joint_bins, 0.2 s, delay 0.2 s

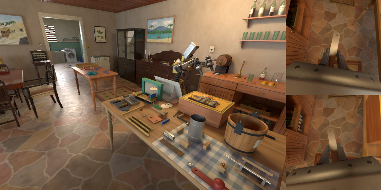R joints 101 58 -71 129 -96 92 58, 414 -184 320, 53 11 -84, 21 -98 1, 23. L joints 85 52 -52 127 -101 103 56, 422 180 321, 53 -12 -84, -21 -98 0, 23. Torso joints 383. Base. Camera 1089 -1997 729, -65 66 -39, 70 71 2

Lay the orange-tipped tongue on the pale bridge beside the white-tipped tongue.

128 128 128 128 128 128 128 0 128 128 128 128 128 128 128 0 128 181 126 115
